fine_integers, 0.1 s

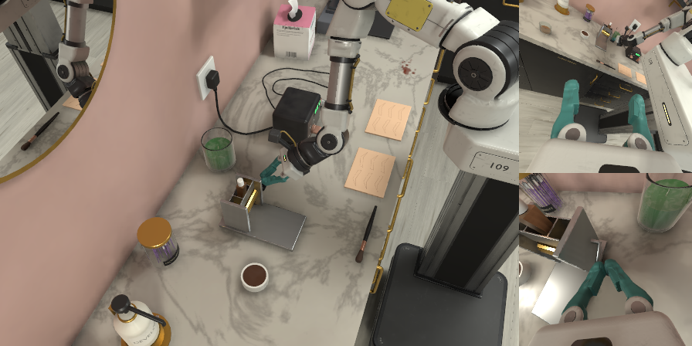R 175 -562 67, 37 -70 -61, -88 -48 1, 0. L 367 109 315, -19 -89 -41, -96 7 28, 72. Camera 776 -272 938, -55 -28 -79, -39 92 -6
17533,-56205,6722,21280,-12591,10307,0,36661,10929,31531,15265,-13722,6655,7200

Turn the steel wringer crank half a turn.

17523,-56326,5818,21382,-12716,10263,0,36713,10811,31530,15277,-13728,6645,7200
